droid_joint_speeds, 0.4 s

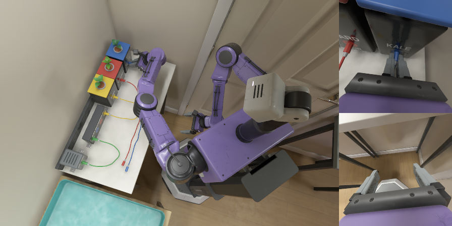R joints 100 -10 33 133 -17 80 114, 264 27 818, 47 48 -74, 72 -70 0, 94. L joints 81 2 71 47 22 89 77, 706 119 896, 54 48 -70, 66 -75 0, 12. Torso joints 794. Base. Camera 70 362 1967, 24 -24 -94, -52 -85 8

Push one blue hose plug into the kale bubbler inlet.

[0.00, 0.01, 0.00, -0.01, 0.01, -0.02, 0.00, 0.00, -0.03, -0.04, 0.03, -0.15, 0.03, -0.08, -0.05, 1.00, 0.000, 0.000, 0.000, 0.000]
